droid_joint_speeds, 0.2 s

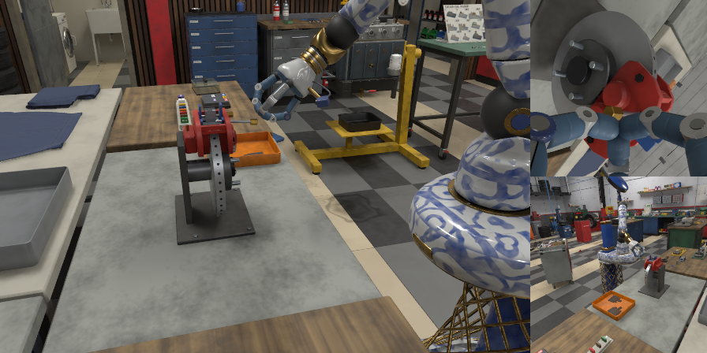R joints 36 12 -17 124 80 42 -121, 466 -273 1045, 75 3 -66, 66 9 75, 0, tips 0 -8 134, 7 4 134, -7 4 134. Torso joints 539. Base. Camera 654 540 1318, -21 -86 -46, -97 24 -1

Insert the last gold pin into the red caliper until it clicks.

[0.37, 0.31, 0.07, 0.47, 1.48, 0.80, -0.79, 1.00, 0.000, 0.004, -0.014, -0.016, -0.009, -0.025, 0.022, -0.013, -0.024, 0.000, 0.000, 0.000, 0.00]
